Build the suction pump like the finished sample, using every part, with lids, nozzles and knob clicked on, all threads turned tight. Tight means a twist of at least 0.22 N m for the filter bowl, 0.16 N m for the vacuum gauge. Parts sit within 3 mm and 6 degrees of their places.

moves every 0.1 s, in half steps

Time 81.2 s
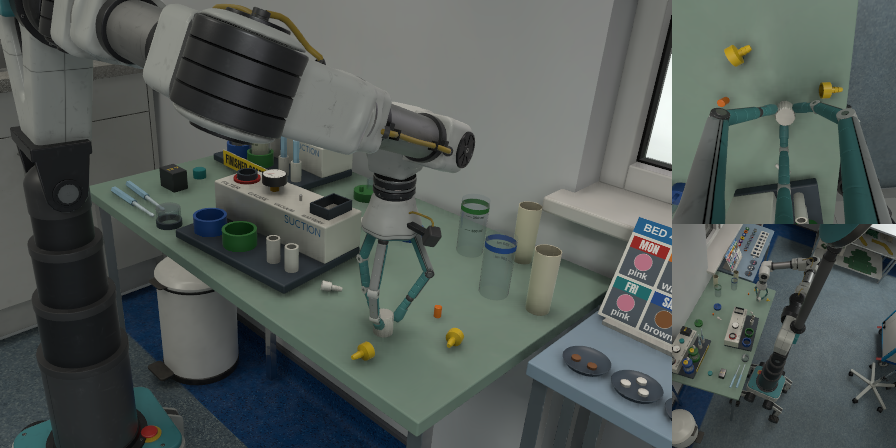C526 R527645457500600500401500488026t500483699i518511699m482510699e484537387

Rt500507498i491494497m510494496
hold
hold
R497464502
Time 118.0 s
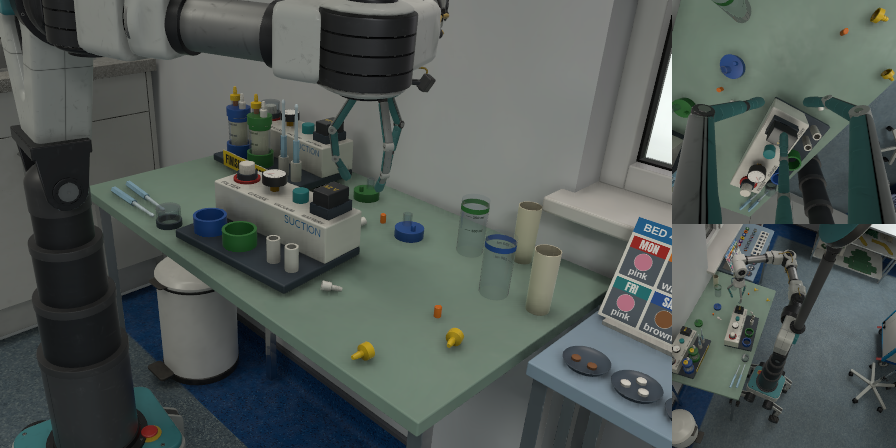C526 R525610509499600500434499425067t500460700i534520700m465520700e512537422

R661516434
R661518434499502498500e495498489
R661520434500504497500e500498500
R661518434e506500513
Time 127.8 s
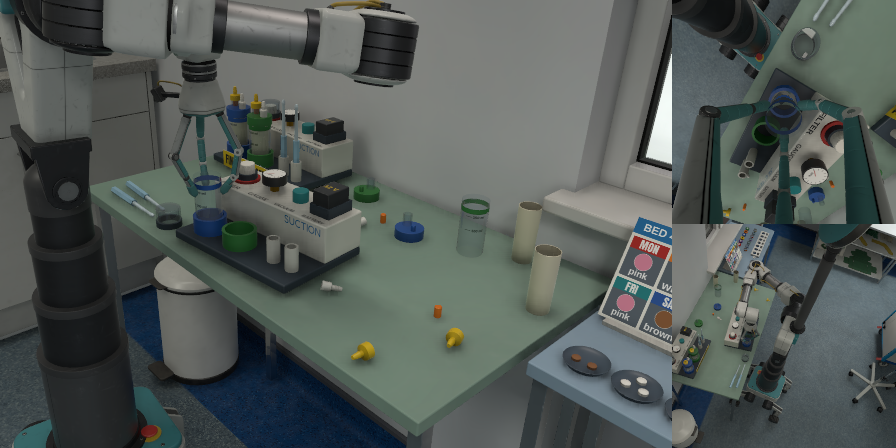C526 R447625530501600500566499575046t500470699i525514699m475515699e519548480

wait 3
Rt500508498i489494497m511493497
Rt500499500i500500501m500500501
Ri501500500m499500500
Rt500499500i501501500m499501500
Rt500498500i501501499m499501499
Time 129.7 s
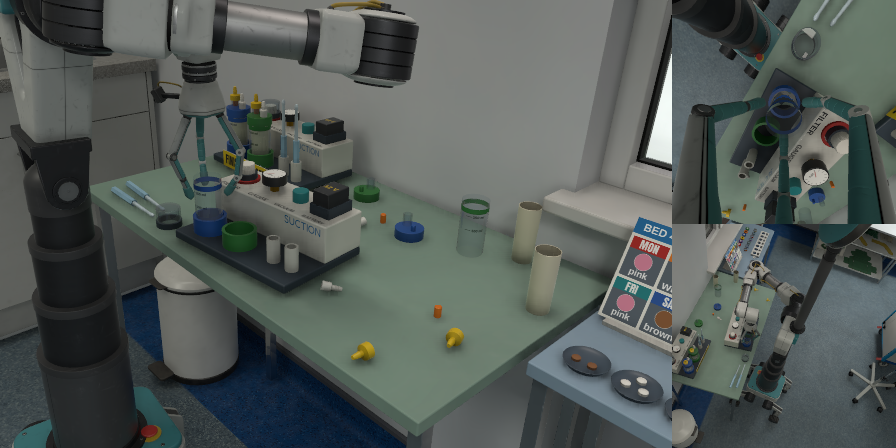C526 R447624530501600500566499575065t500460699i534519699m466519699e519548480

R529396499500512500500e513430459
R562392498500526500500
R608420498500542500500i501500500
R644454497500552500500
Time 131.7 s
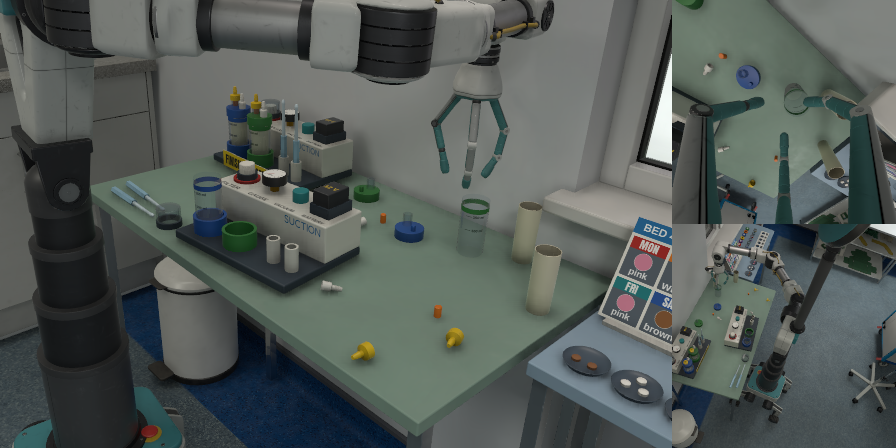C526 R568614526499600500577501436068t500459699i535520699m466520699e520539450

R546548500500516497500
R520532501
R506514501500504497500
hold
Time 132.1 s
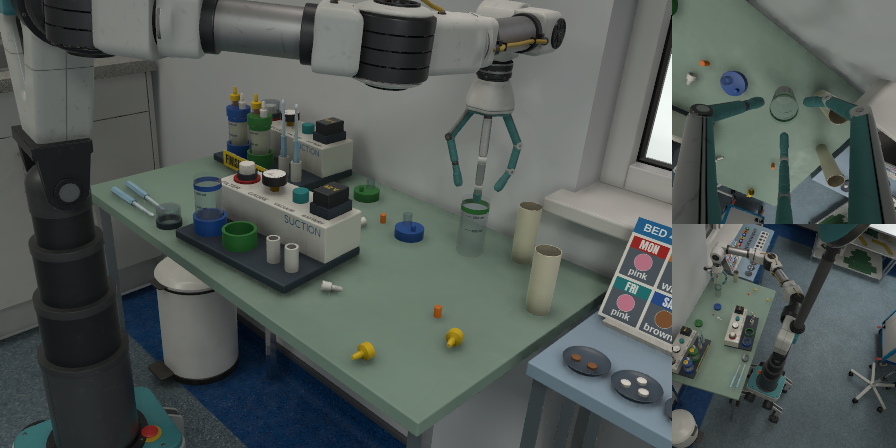C526 R572619526500600500573500432068t500459699i535520699m466520699e520541453

hold
hold
hold
R496520501
R496540498
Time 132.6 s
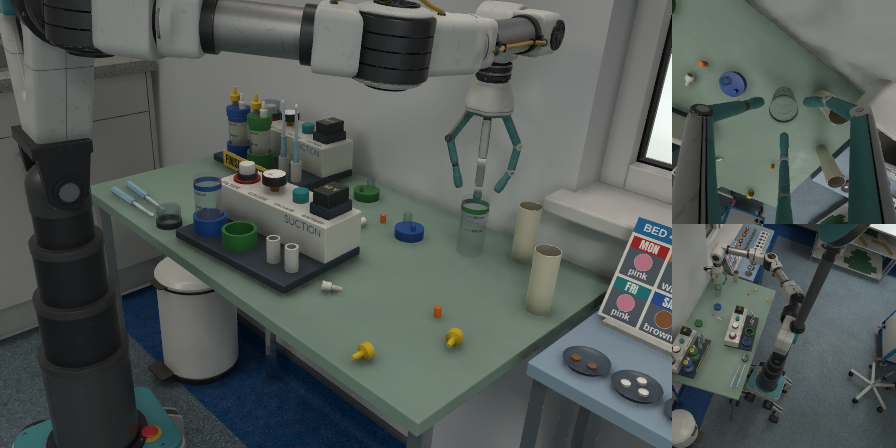C526 R572621526500600500573500432068t500459699i535520699m466520699e520542453

R495558496
R495560496
R494546499
R494524499500500500500
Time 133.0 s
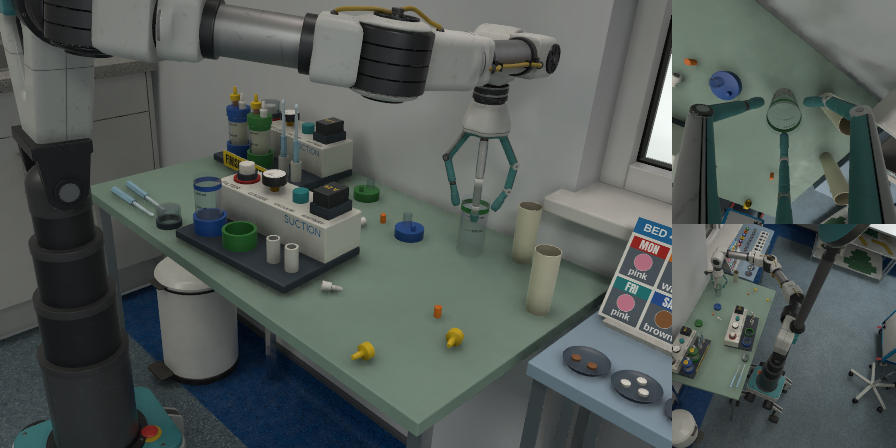C526 R572629526500600500573500432068t500459699i535520699m466520699e520545453

hold
R497500500
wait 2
Rt500502500i498499500m502498500
Rt500504500i496498500m504497500
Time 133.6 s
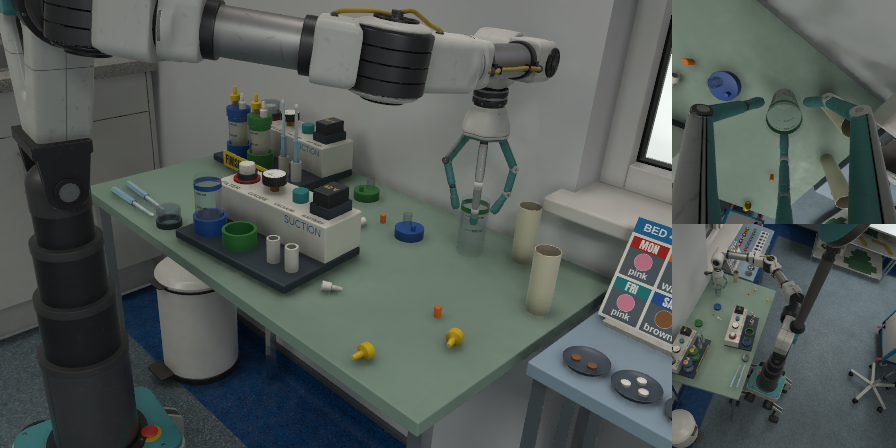C526 R572631526500600500573500432066t500460699i534520699m466519699e520546453

Rt500504500
Rt500504500i496498500m504498500
Rt500504500i496498500m504498500
Rt500504500i496498500m504498500
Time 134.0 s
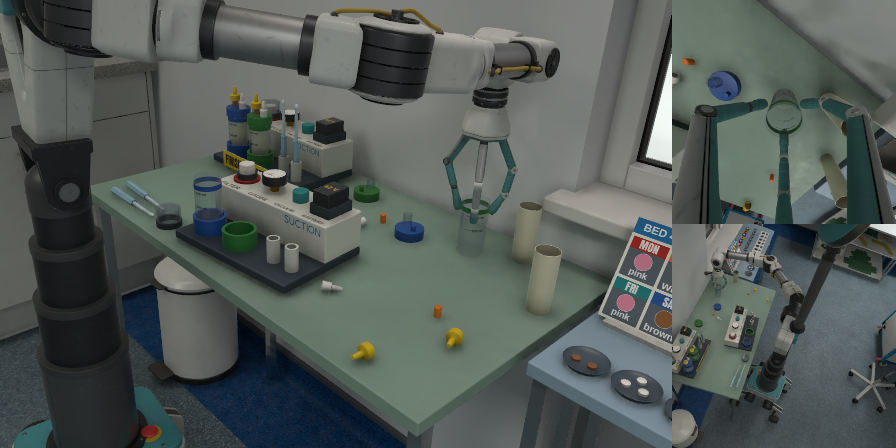C526 R572631526500600500573500432054t500466699i529517699m471517699e520546453

Rt500504500i496498500m504497500
Rt500504500i496497500m504497500
Rt500504500i496497500m504498500
Rt500502500i497498499m504498499
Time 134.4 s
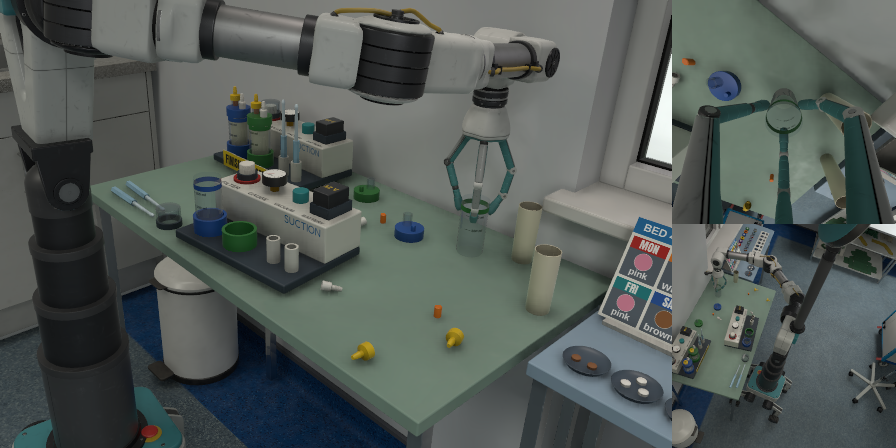C526 R572631526500600500573500432048t500469699i527515700m474515700e520546453

Rt500508498i489494497m511494497
Rt500514496i481490494m519489494
Rt500517495i479488493m521488493
Rt500515496m521487493
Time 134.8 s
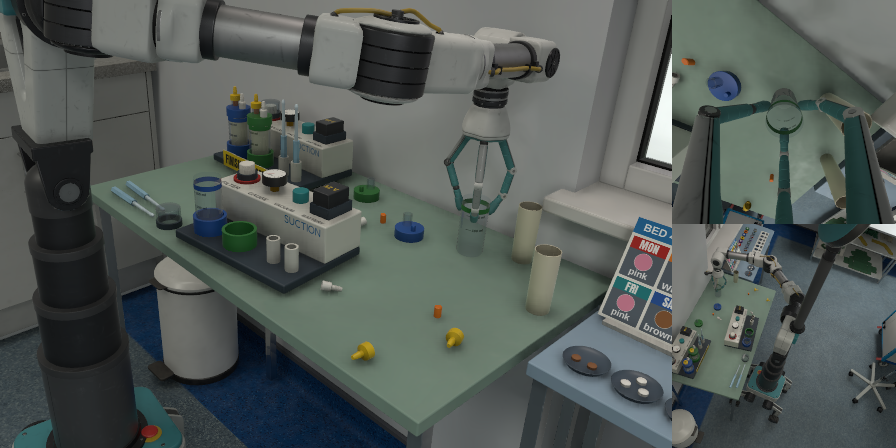C526 R572631526500600500573500432045t500471698i526515699m475515699e520546453

Ri479488494
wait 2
R496462501
R496424501
R496376501
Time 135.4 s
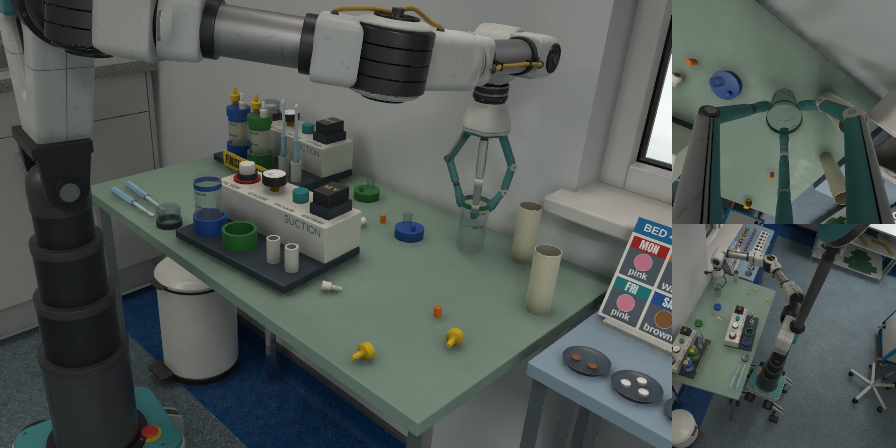C526 R572627526500600500573500432045t500471698i525515699m475515699e520545453

R490346500e503434493
R470332499500506500500
R443336496498510501500
R401364491498516501500
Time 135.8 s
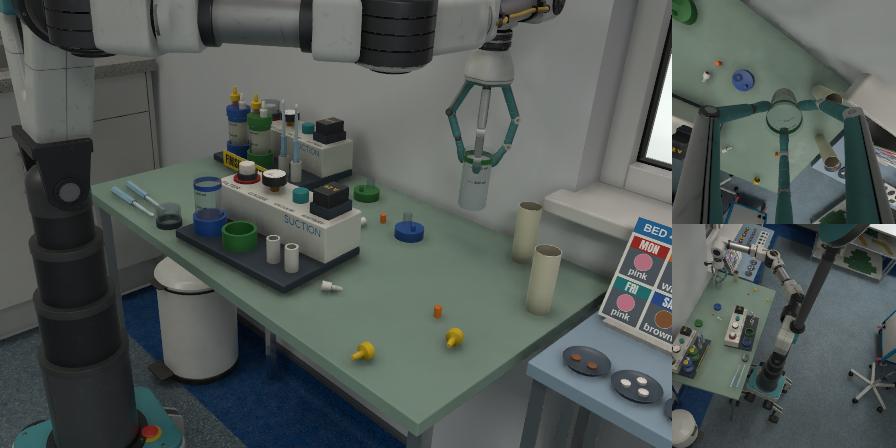C526 R569604526500600501572500430045t500471698i525515699m475515699e520534450

R369396487498520501500
R340436484498522501500
R326464485500524500500
R318484483500524500500
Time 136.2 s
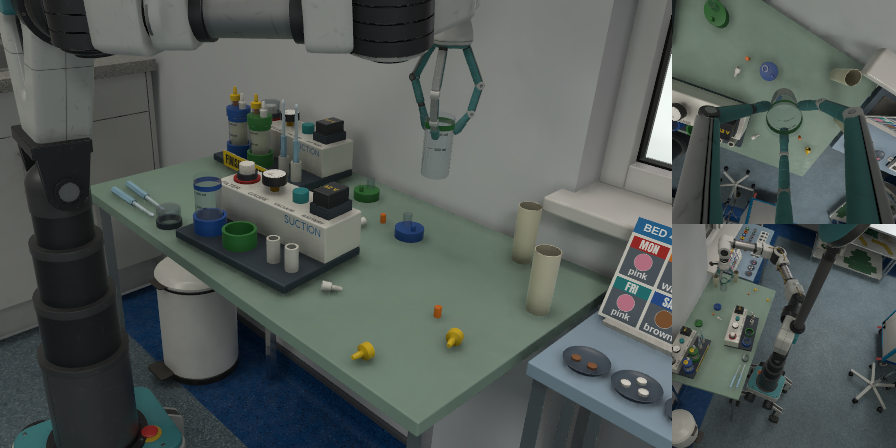C526 R548591524501600500564500423045t500471698i525515699m475515699e518530440

R315494483498526501500e485498447
R315496483500526503500
R313496484500526503500
R313498484500526503500
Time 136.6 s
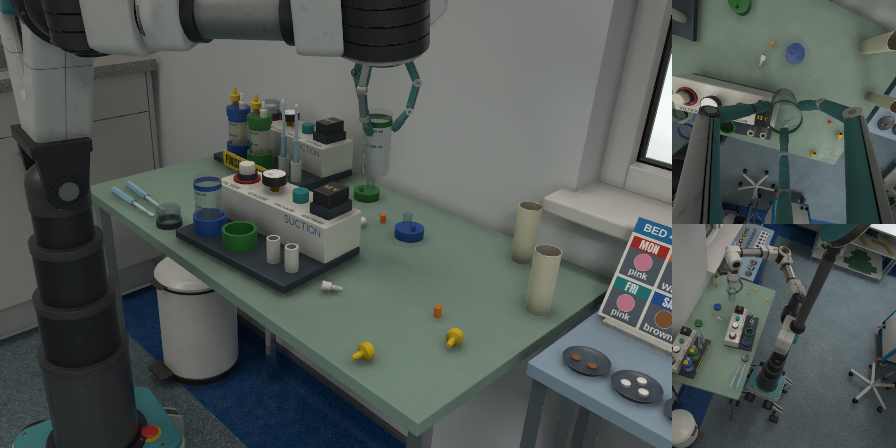C526 R524590521501600500554499416045t500471698i525515699m475515699e516530433

R313498484500526503500
R315498483500526503500
R316500484500526503500e508490521
R319514485500524503500
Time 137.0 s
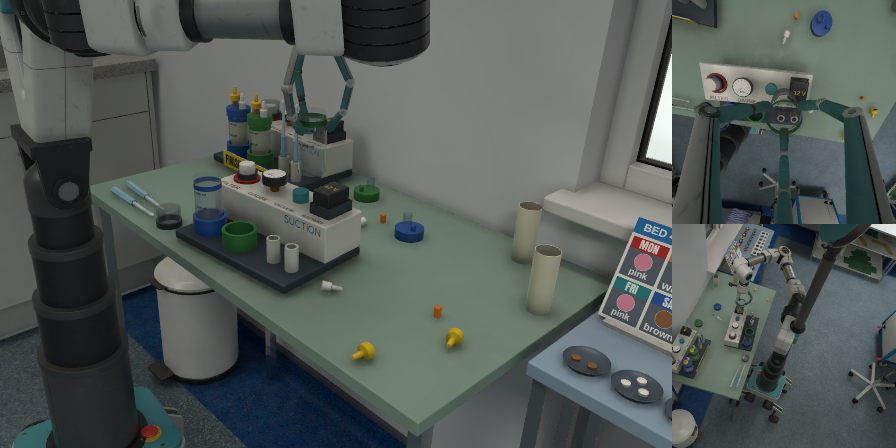C526 R495590519501600500542500409045t500471698i525515699m475515699e517529435

R326536485500522503500t500514497i479489494
R352574486500518503500
R384608488500514503500
R423618490500510503500
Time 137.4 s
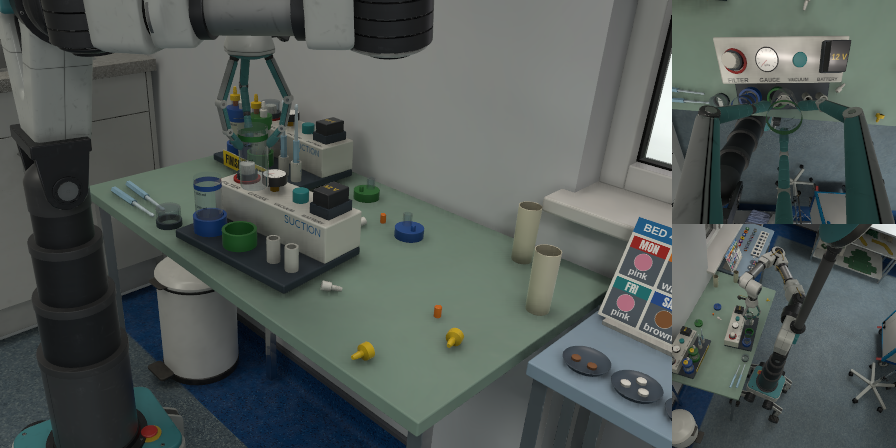C526 R468599517501600500531500405045t500471698i525515699m475514699e519531446

R455608495e504554512
R479576498
R489546498
R494522499
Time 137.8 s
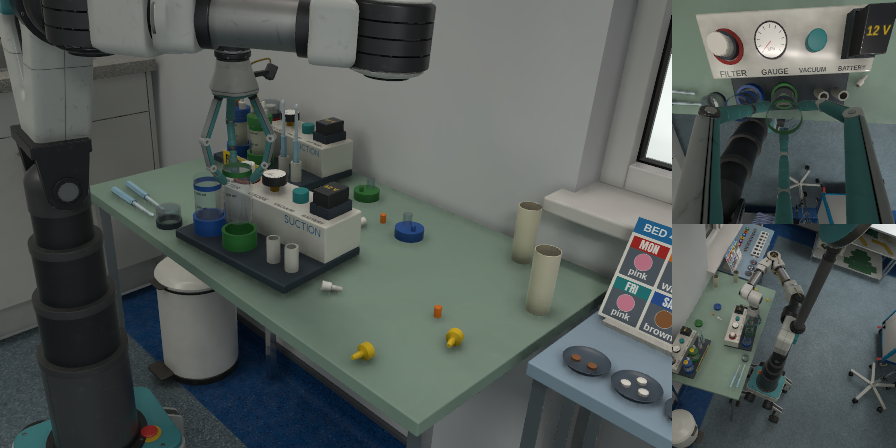C526 R463612516500600500528500404045t500471698i525515699m475514699e520538449

hold
hold
hold
hold
R498500501
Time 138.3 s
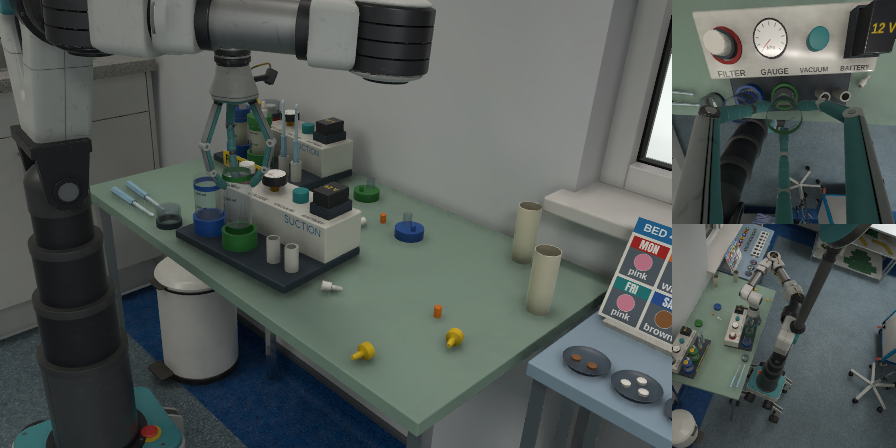C526 R463614516500600500528500404045t500471698i525515699m475514699e520539449

R498504501
R498508501499500498500
R498510501
R498512501497500500500
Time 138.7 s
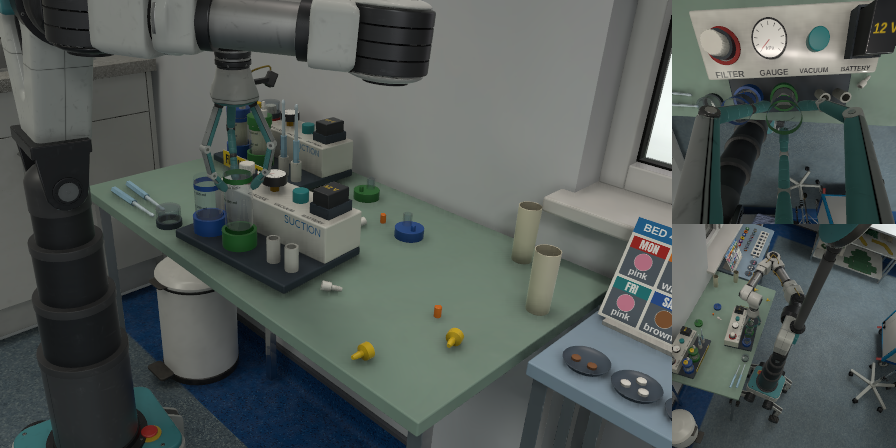C526 R463616516500600500528500404045t500471698i525515699m475514699e520539449

R498512501
R498512501
R497512502
R497512502
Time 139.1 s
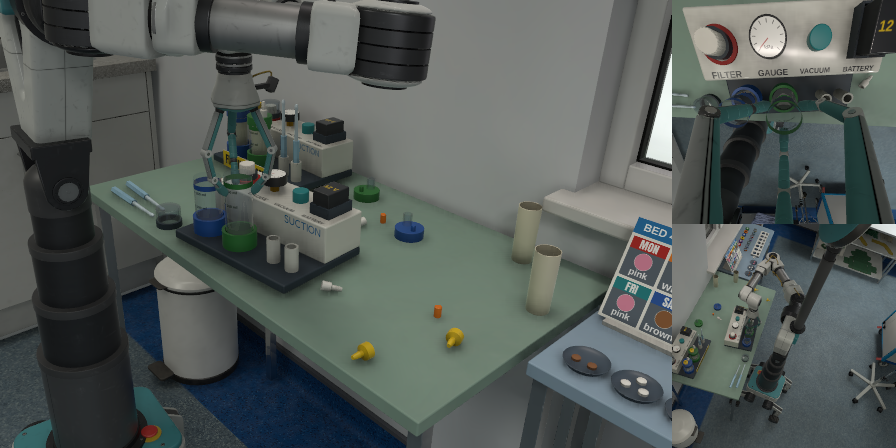C526 R463618516500600499528499404045t500471698i525515699m475514699e520541449

R496512501
R497512500
R497512500
R497512500
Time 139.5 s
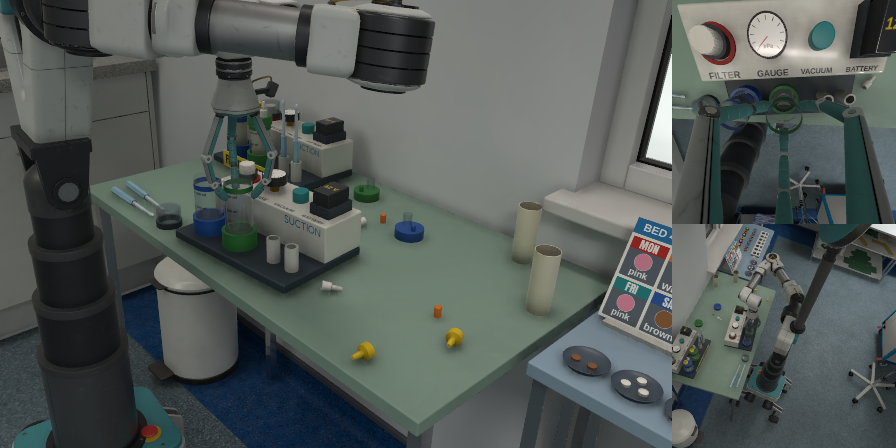C526 R463620516500600499528499404045t500471698i525515699m475514699e520542450

R497512500
R496512501
R497512502
R497514502
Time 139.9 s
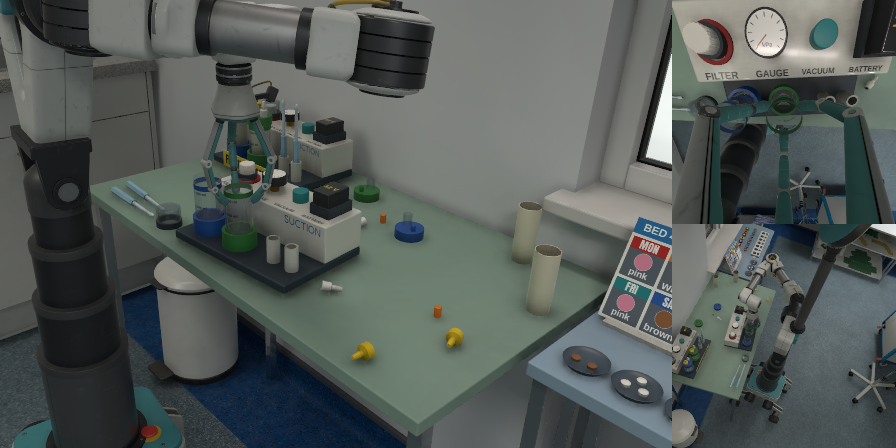C526 R463623516500600499528499404045t500471698i525515699m475514699e520543450

R498514501
R497514500
R497512500
R496510501
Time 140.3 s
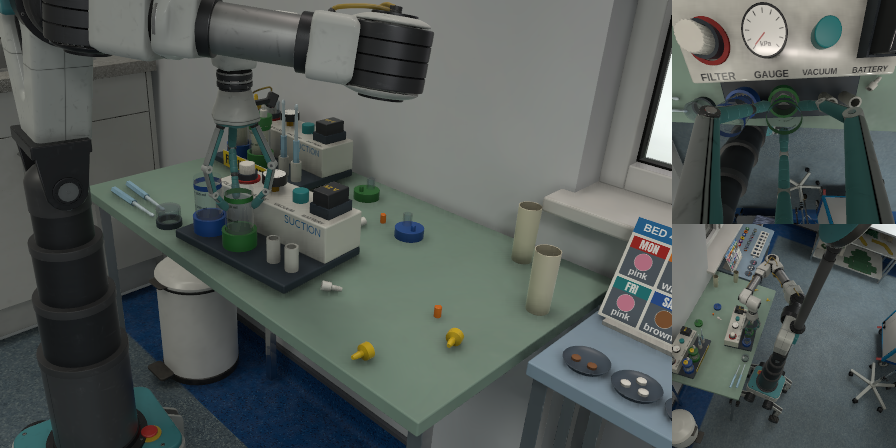C526 R463625516500600499528499404045t500471698i525515699m475514699e520545449

hold
hold
hold
R498498501
hold
hold
Rm522488493
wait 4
Rt500513497i480489494m521488493
Rt500506499i490495498m510494498
Rt500499500i500500501m500500501
Ri501501500m499501500
Rt500499500i501501500m499501500
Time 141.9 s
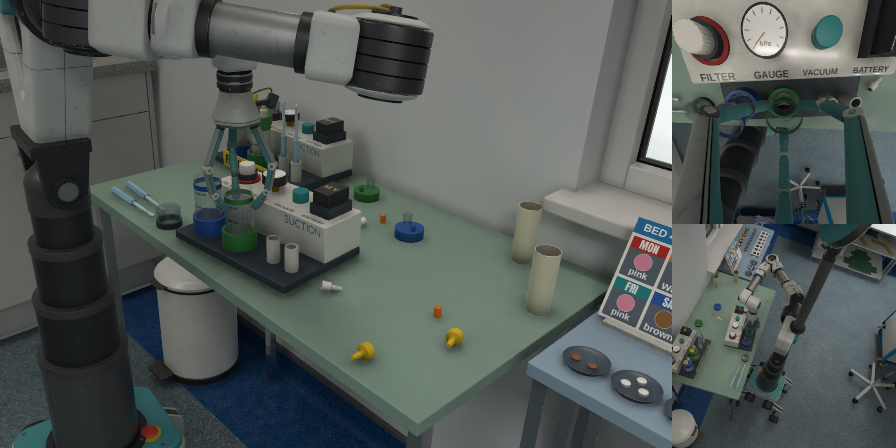C526 R463625516500600499528499404049t500469699i527517699m473516700e520545449

Rt500498500i502501499m499501499
Rt500497500i503501500m498501500
Rt500494500i505502500m494503500
hold
Rt500497501i503501500
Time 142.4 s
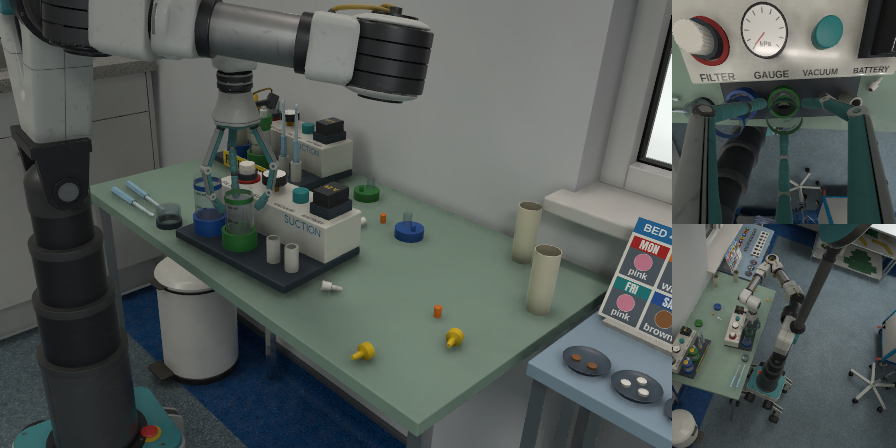C526 R463625516500600499528499404061t500463699i532519699m468519700e520545449

Rt500499501
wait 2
R496462501
R501428502500498500500
R530398501502490499500
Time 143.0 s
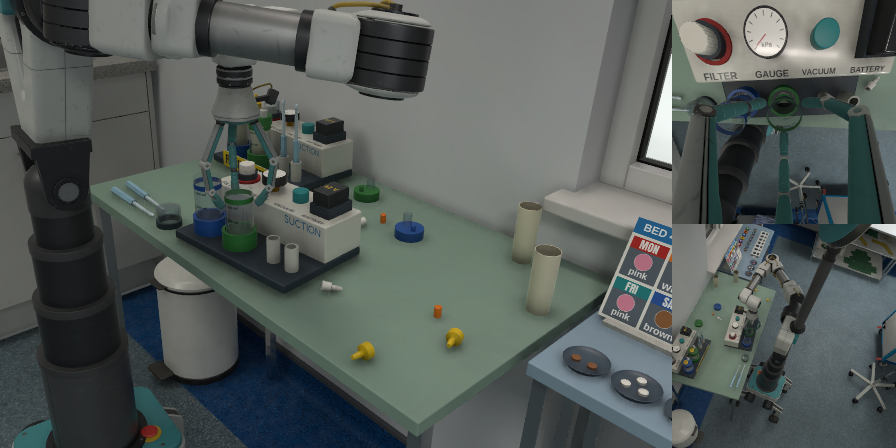C526 R463622516500600499528499404062t500463700i532519699m467519700e520543449

R567394502502480499500
R613422502503472498500
R648456502502464496500
R669486502502458496500e471488399
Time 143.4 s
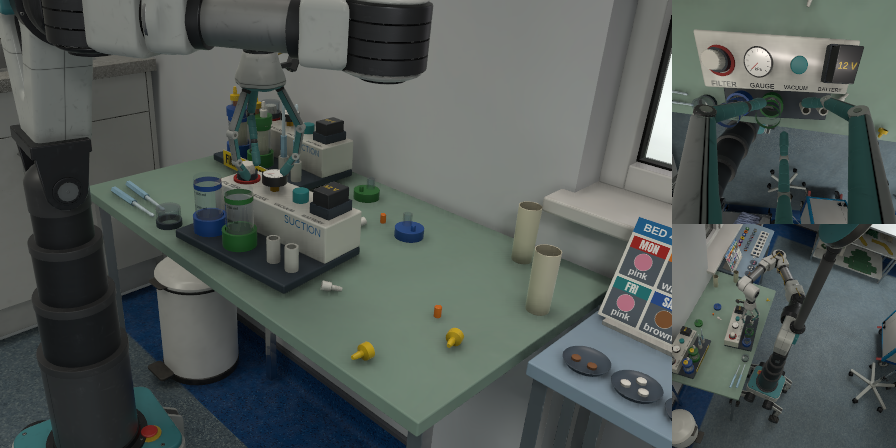C526 R474609516501600500538500407062t500463700i532519699m467519700e518536438

R682500502502454496500
R685506503503452493500
R686508502503450493500
R685508500503450493500
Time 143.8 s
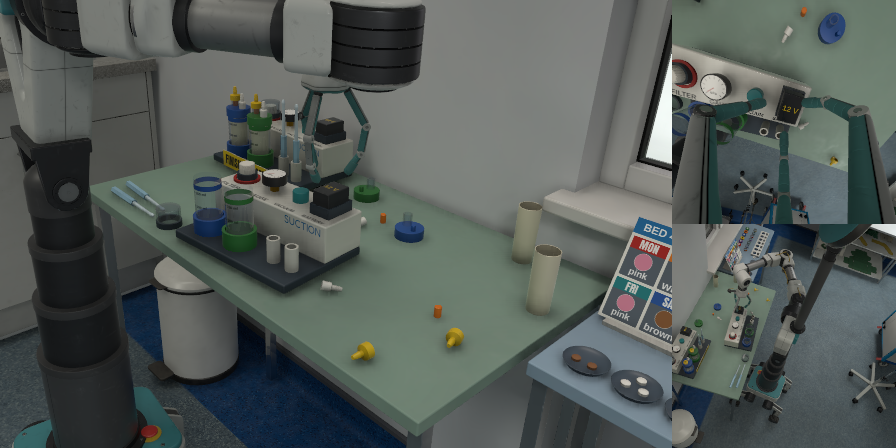C526 R506609517502600502561500421062t500463700i532519699m467519700e514536428

R685508500503448493500
R684508501501448492500
R684508501503448491500e506500515
R684506501503448491500
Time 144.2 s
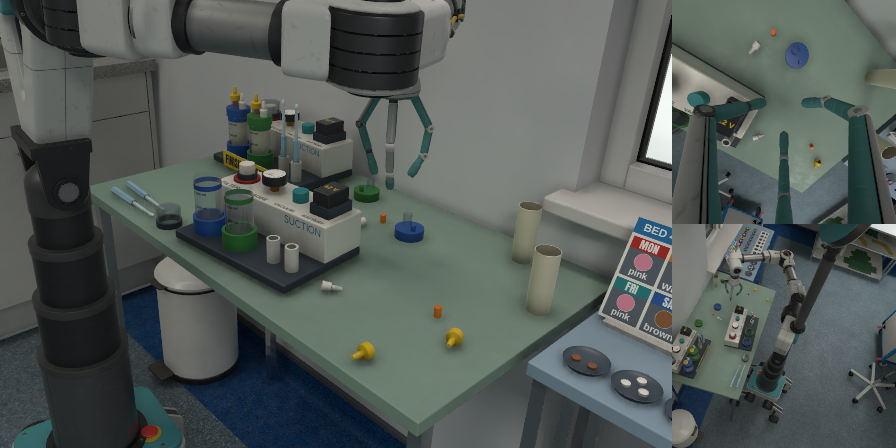C526 R535611517504600504580499440062t500463700i532519699m467519700e514537428

R684506501503448491500
R684506501500450490500
R685506503500452490500
R683506504500456490500
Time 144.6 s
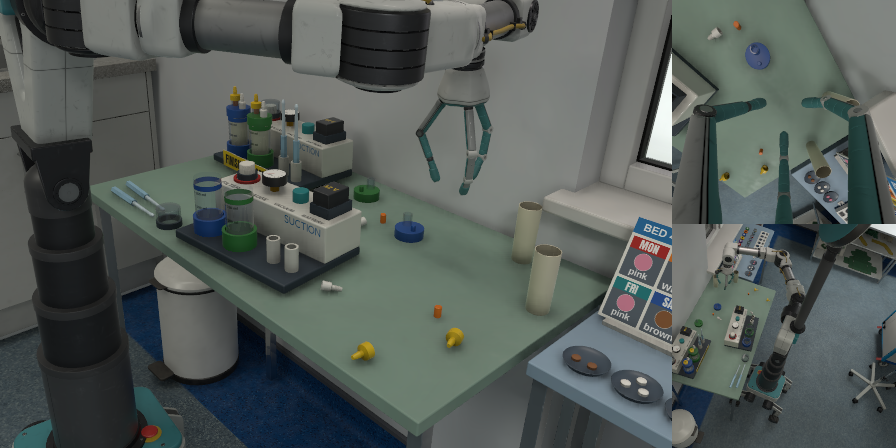C526 R564612518506600506593497463062t500463700i532519699m467519700e517537435

R678508503501458492500
R649518504500466493500
R613526504500474493500
R569526505
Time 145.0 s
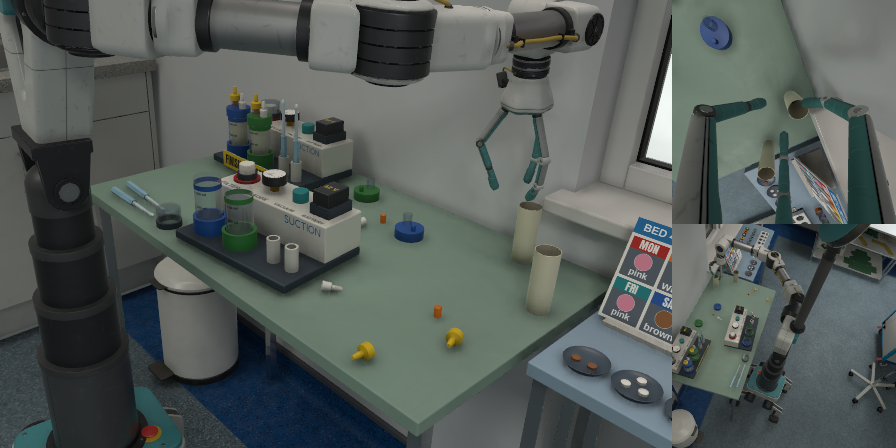C526 R590615518507599508598495482062t500463700i532519699m467519700e520539450

R537518504
hold
R503500500500498497500
R498498501
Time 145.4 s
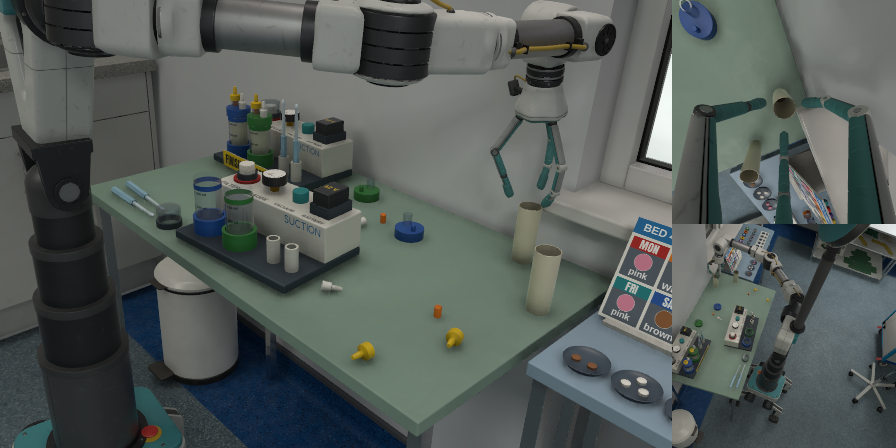C526 R595617518509599508599493486062t500463700i532519699m467519700e521540454

hold
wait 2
R497506502498494501500t500502500i498499500m503498500
R497514502497488502500t500507499i492495499m509495499
R498526504495482503500t500502500i498499500m503498500
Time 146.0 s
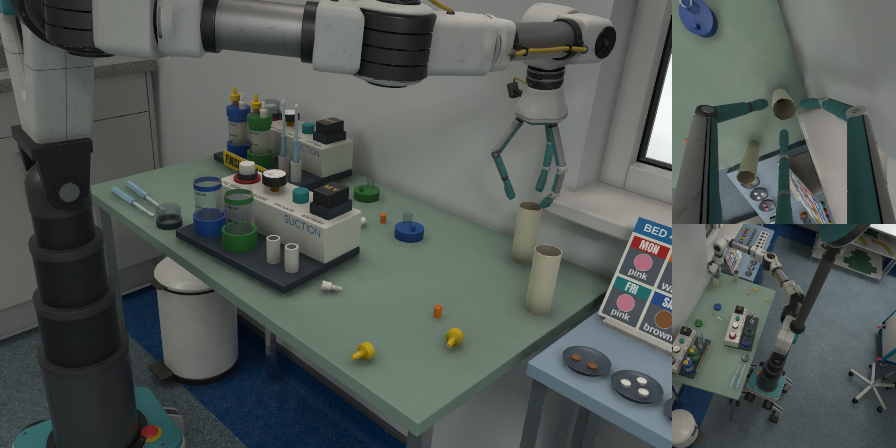C526 R595619519508599508599493489052t500467699i528516699m473516699e521541455

R499532506492476503500t500499500i501501500m498501500
R500532507492476503500i504502501
R499528506492480503500
R498518504497486502500
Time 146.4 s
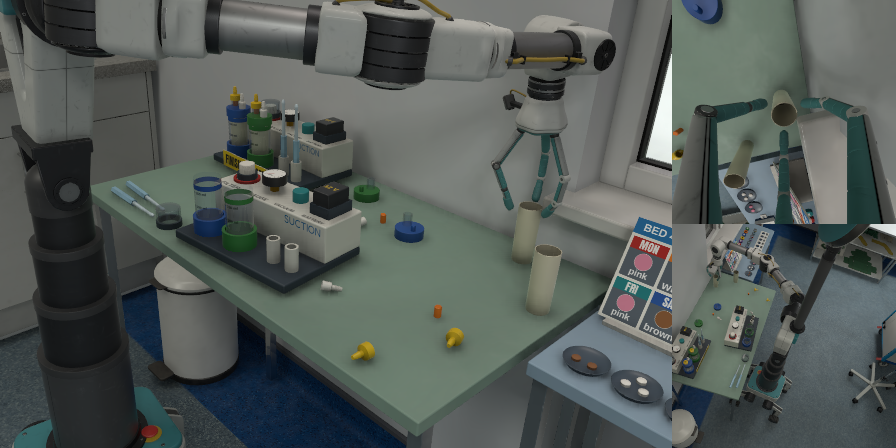C526 R595624519505600504600495501059t500464699i531518700m469518699e521543460

R498508501
hold
hold
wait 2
Rt500505500i495498500m504498500
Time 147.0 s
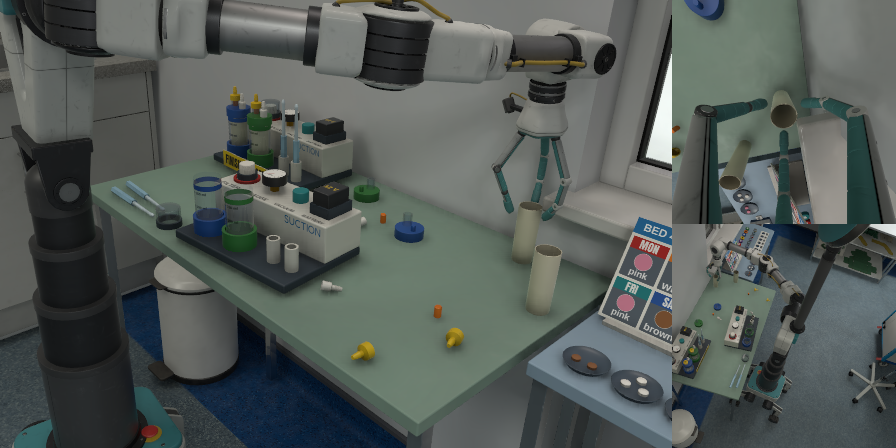C526 R595625519504600505600495504059t500464699i531518700m469518699e521544462

hold
Rt500505500i495497500m504498500
Rt500505500i496497500m504498500
Rt500505500i496497500m504497500
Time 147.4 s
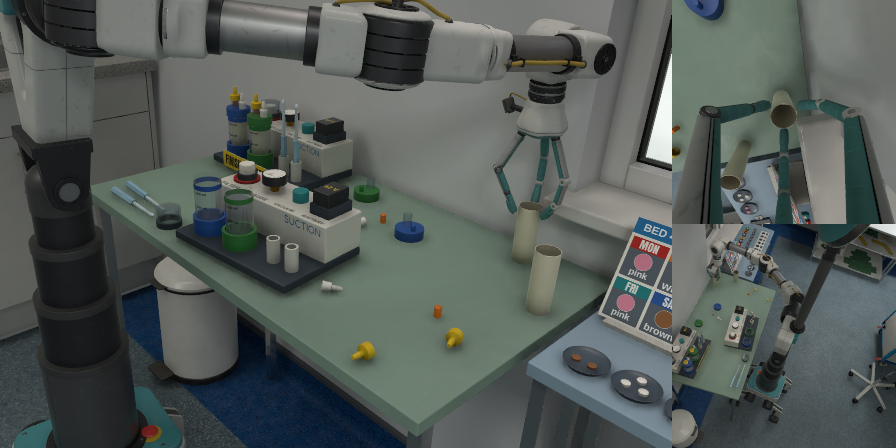C526 R595625519504600505600495504047t500471699i525515700m473516699e521544462

Rt500505500i495497500m504497500
Rt500505500i495498500m504498500
Rt500499500i495497500m504498500
Rt500502499i497498499m503498499
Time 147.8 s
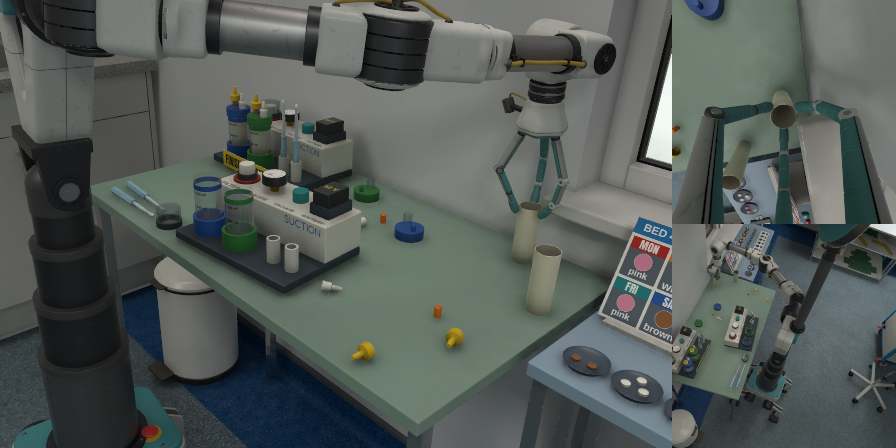C526 R595625519504600505600495503039t500475700i522513700m477514700e521544462

Rt500507498i492495497m508495497
Rt500510497i490495496m510494496
Rt500509498i490495497m510494497
hold
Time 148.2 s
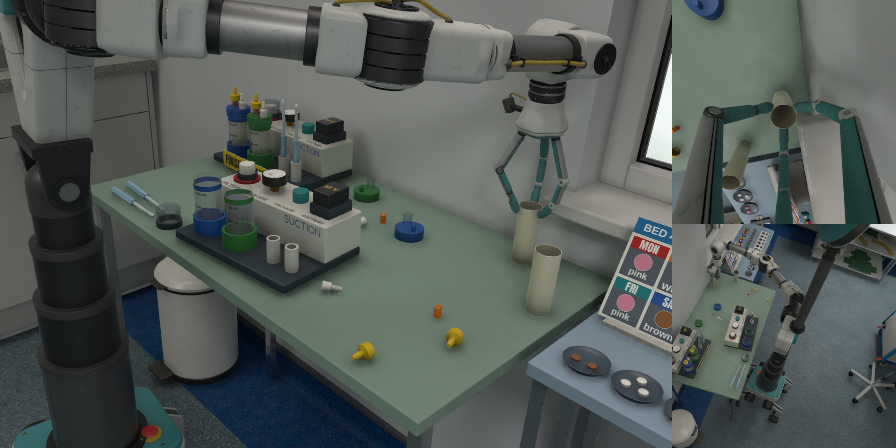C526 R595625519504600504600495503036t500476699i521512699m477513699e521544462

Ri490494497
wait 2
R494462499
R492426499
R489378495
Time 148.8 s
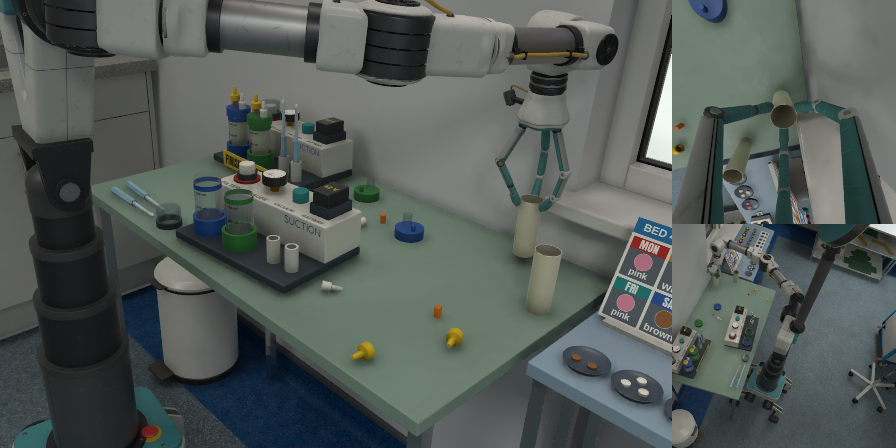C526 R595620519504600505600495504036t500476699i521512699m477513699e521542461

R482350495
R465336495
R440340498498502501500
R403364501e491442435
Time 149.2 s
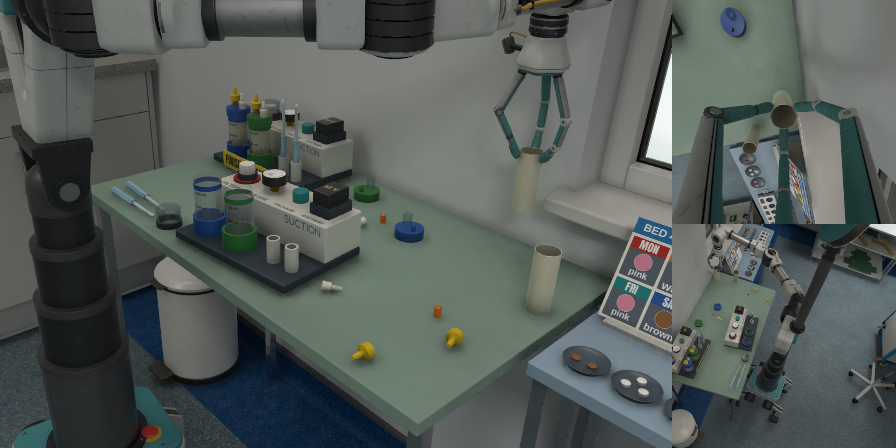C526 R590596519505600505600495503036t500476699i521512699m477513699e521532456

R371396504
R345434508498502501500
R327464511
R319486514500504503500
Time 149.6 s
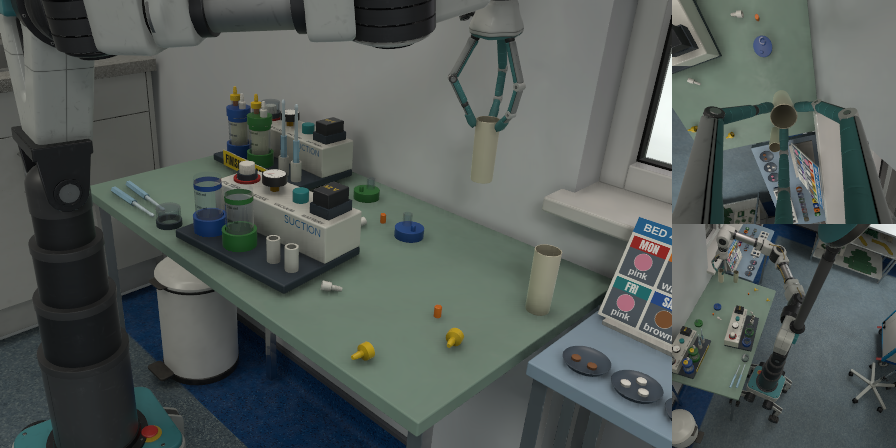C526 R571586520505600504600495502036t500476699i521512699m477513699e519526443

R317496513
R318498515500504503500
R318500515
R318500515500504503500
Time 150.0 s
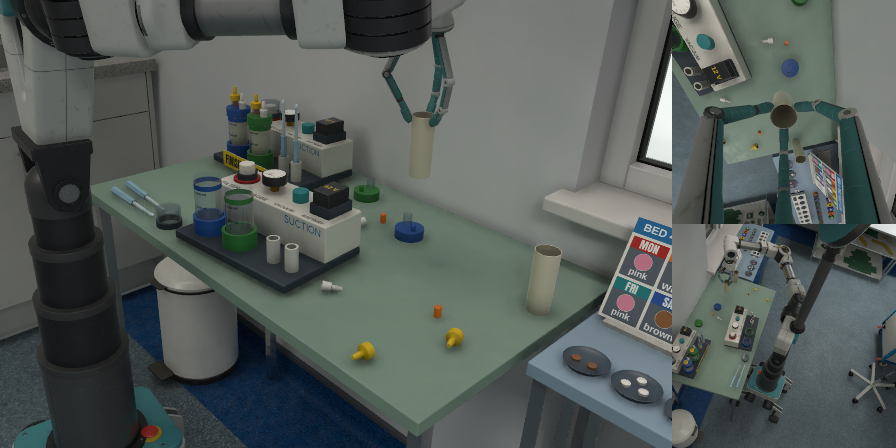C526 R540585522505600504600495500036t500476699i521512699m477513699e516527435

R318500515e495498486
R318500515501504502500e498494497
R318498515e501490509
R318500515500504503500e507492524
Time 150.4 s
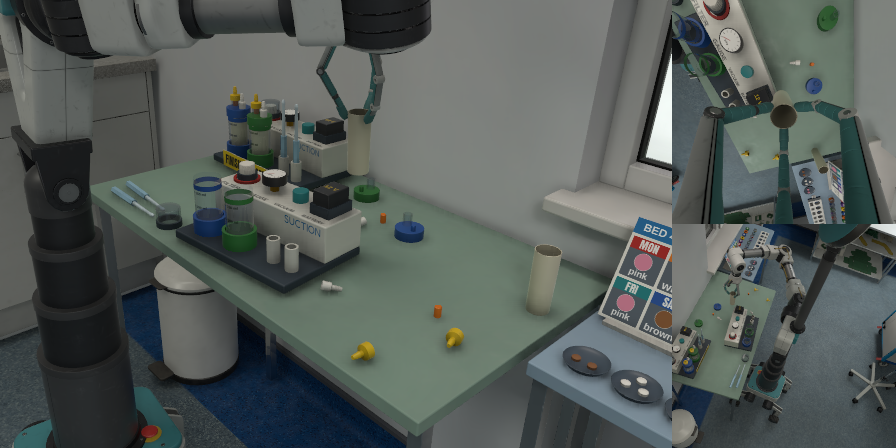C526 R513585525506600504600494498036t500476699i521512699m477513699e516526434

R319500514e510488539
R319500514500504503500
R319500514
R319498514
